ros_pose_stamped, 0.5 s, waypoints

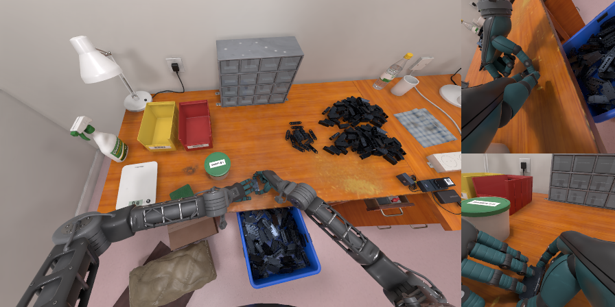R 404 -158 764, 2 51 -86, 100 4 4, 39, tips 22 8 124, 16 79 125, 6 45 63, -10 43 56. L 371 -37 760, 21 19 -96, -29 95 13, 33, tips 55 -104 74, 29 -147 92, 4 -157 96, -17 -145 98. Base. Head -9 63. Camera 224 -9 1473, 45 -7 -89, -15 -99 0
right_pose: {position: {x: 0.4040, y: -0.1582, z: 0.7641}, orientation: {x: -0.665, y: -0.698, z: -0.198, w: 0.177}}
right_gripper: {position: 0.0393}
right_thumb: {thumb_x: 0.0222, thumb_y: 0.0078, thumb_z: 0.1243}
right_index: {index_x: 0.0163, index_y: 0.0793, index_z: 0.1254}
right_middle: {middle_x: 0.0065, middle_y: 0.0448, middle_z: 0.0631}
right_ring: {ring_x: -0.0099, ring_y: 0.0433, ring_z: 0.0558}
left_pose: {position: {x: 0.3712, y: -0.0369, z: 0.7603}, orientation: {x: -0.136, y: 0.980, z: 0.081, w: 0.121}}
left_gripper: {position: 0.0330}
left_thumb: {thumb_x: 0.0552, thumb_y: -0.1042, thumb_z: 0.0743}
left_index: {index_x: 0.0289, index_y: -0.1469, index_z: 0.0919}
left_middle: {middle_x: 0.0042, middle_y: -0.1574, middle_z: 0.0962}
left_ring: {ring_x: -0.0173, ring_y: -0.1451, ring_z: 0.0978}
base: {forward: 0.0000, left: 0.0000, turn_left: 0.000}
head: {pan: -0.149, tilt: 1.101}

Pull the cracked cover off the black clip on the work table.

right_pose: {position: {x: 0.4029, y: -0.1559, z: 0.7642}, orientation: {x: -0.696, y: -0.668, z: -0.205, w: 0.164}}
right_gripper: {position: 0.0244}
right_thumb: {thumb_x: 0.0116, thumb_y: 0.0176, thumb_z: 0.1234}
right_index: {index_x: 0.0167, index_y: 0.0710, index_z: 0.1245}
right_middle: {middle_x: 0.0065, middle_y: 0.0448, middle_z: 0.0630}
right_ring: {ring_x: -0.0099, ring_y: 0.0433, ring_z: 0.0568}
left_pose: {position: {x: 0.3686, y: -0.0366, z: 0.7689}, orientation: {x: -0.126, y: 0.975, z: 0.147, w: 0.112}}
left_gripper: {position: 0.0103}
left_thumb: {thumb_x: 0.0551, thumb_y: -0.1043, thumb_z: 0.0742}
left_index: {index_x: 0.0338, index_y: -0.1174, index_z: 0.1163}
left_middle: {middle_x: 0.0078, middle_y: -0.1419, middle_z: 0.1128}
